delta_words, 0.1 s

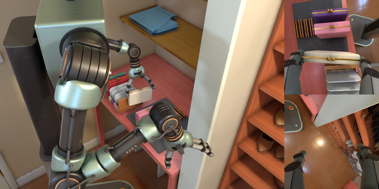R 158 787 564, 40 91 7, 91 -40 11, 126, tips 0 -75 146, 12 74 147, -12 74 147. L -11 1022 1185, 15 96 -24, -92 5 -39, 126, tips 0 75 145, 12 -77 145, -12 -78 145. Base. Camera 1185, 0 66 75, 100 0 0

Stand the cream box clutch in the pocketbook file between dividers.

R left 1 L left 30 up 33 away 24 tipaway 2 ccw 2 tipleft 1 close 6t500472507i500524507m500525508 B500500500
